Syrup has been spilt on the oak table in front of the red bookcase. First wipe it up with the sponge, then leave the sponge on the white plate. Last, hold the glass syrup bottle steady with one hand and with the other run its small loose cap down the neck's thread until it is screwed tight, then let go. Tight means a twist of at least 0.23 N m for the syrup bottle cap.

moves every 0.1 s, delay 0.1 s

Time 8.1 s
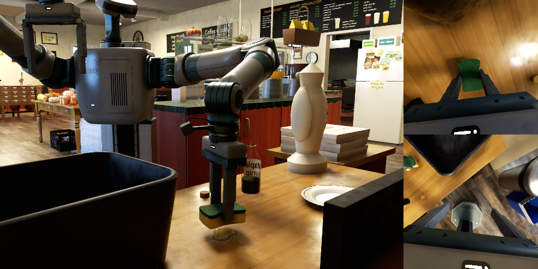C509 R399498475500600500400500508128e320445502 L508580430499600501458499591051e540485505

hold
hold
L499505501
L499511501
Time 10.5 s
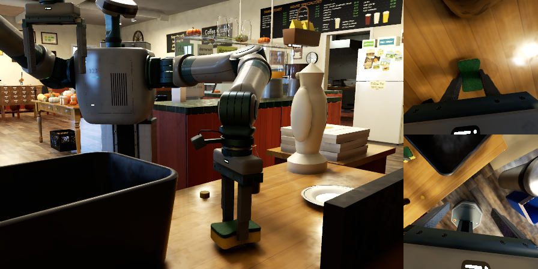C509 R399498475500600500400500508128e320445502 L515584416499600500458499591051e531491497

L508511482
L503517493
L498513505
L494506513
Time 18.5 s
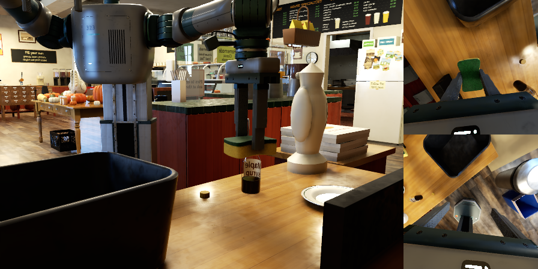C509 R399458475500600500400500508128e320405502 L523537418500600500457500590051e534448499

L544519539e532506530
L544519540
L544520540
L545520540
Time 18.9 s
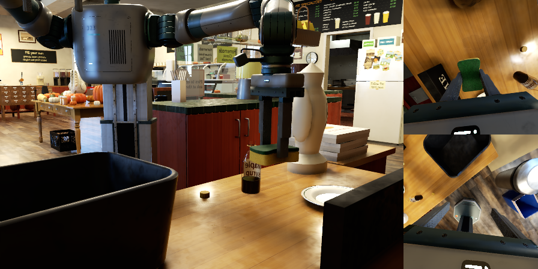C509 R399458475500600500400500508128e320405502 L539545431500600500457500590051e546450511

L545520540
L546520540
L545520540e519509529
L545519540e518508528
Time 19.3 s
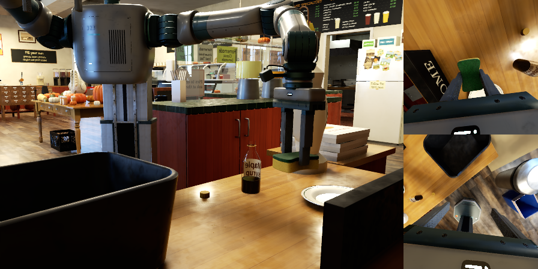C509 R399458475500600500400500508128e320405502 L555553445500600500457500590051e556453524

L545519540e516508527
L545520540e514509526
L546520540
L546520540
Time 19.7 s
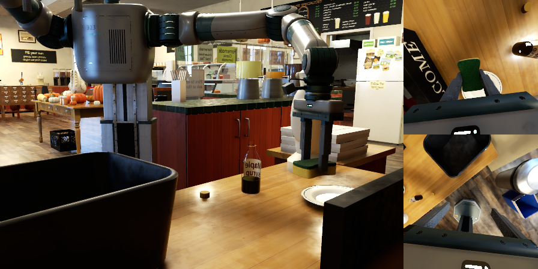C509 R399458475500600500400500508128e319405502 L571560458500600500457500590051e563456535

L545520540
L544520538
L542521536
L534524530
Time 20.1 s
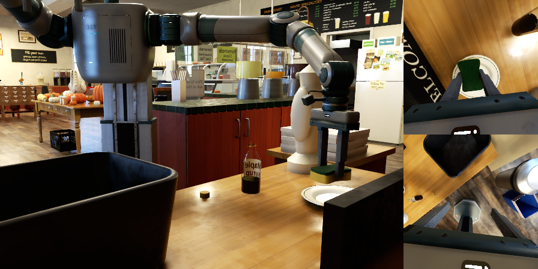C509 R399458475500600500400500508128e319405502 L587568472500600500457500590051e567459544

L525526523
L516527515
L509528509
L504527505
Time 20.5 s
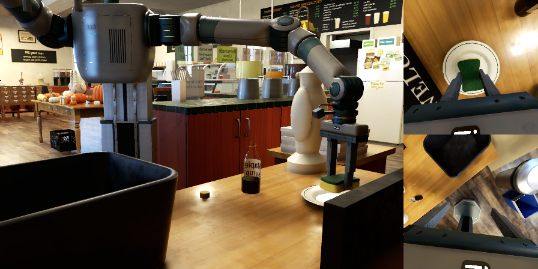C509 R399458475500600500400500508128e319405502 L596578479500600500457500590051e567463546

L501524503
L500515502
hold
hold
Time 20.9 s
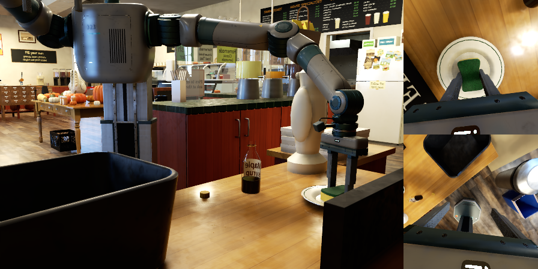C509 R399458475500600500400500508128e319405502 L597586480500600500457500590051e565468542

hold
hold
L499498501500500500529
hold
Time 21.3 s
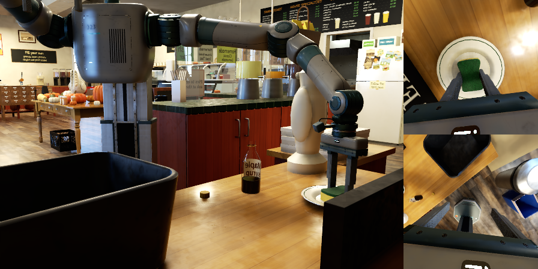C509 R399458475500600500400500508128e319405502 L597586480500600500457500590053e565468542

hold
hold
hold
hold
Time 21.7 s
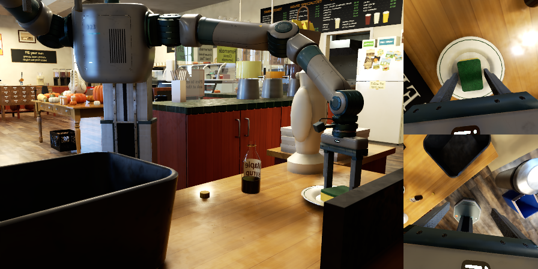C509 R399458475500600500400500508128e319405502 L597586480500600500457500590080e565468542

hold
L499488501
L498475502
L494459503
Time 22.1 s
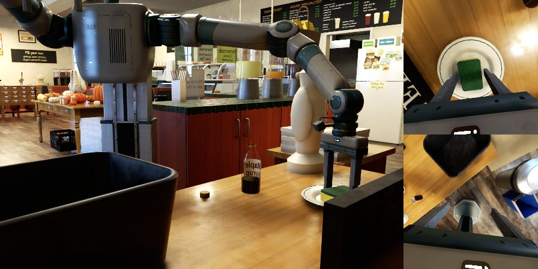C509 R399458475500600500400500508128e319405502 L597584480500600500457500590080e565468542

L488449506
L477445510
L467447513
L459451516
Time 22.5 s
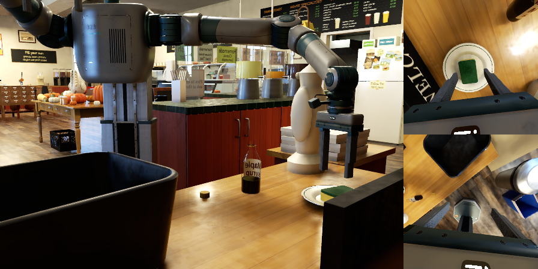C509 R399458475500600500400500508128e319405502 L592567482500600500457500590080e570460553

L456454517
L454456518
L452458519
L448464520e502502524
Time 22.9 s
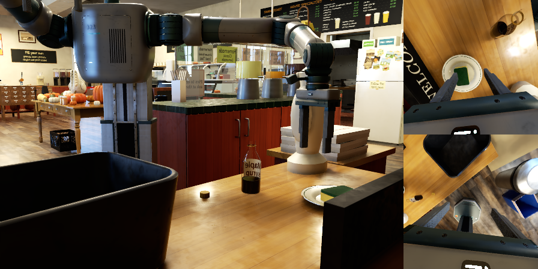C509 R399458475500600500400500508128e319405502 L577552487501600499457501590080e573458568

L444471522501500501505e501504519
L441481523e501504514
L439489524501501501505e501501508
L439496524e500501503
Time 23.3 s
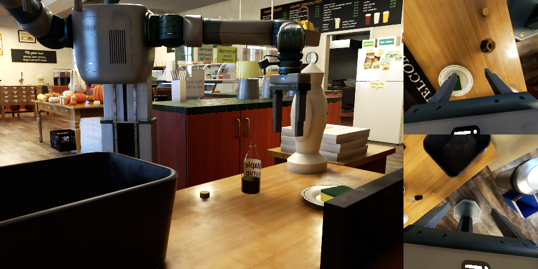C509 R399458475500600500400500508128e319405502 L558542494501600499457501590088e574458577

L442499523
L451501520
L462501516
L477501510
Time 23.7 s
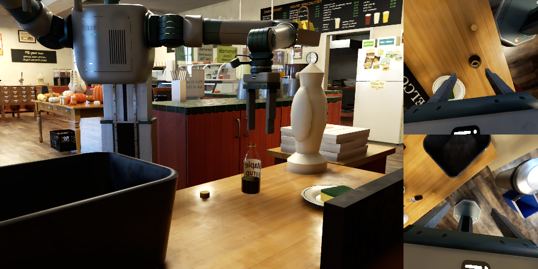C509 R399458475500600500400500508128e320406502 L539542501501600499458501591088e574459578

hold
hold
hold
hold
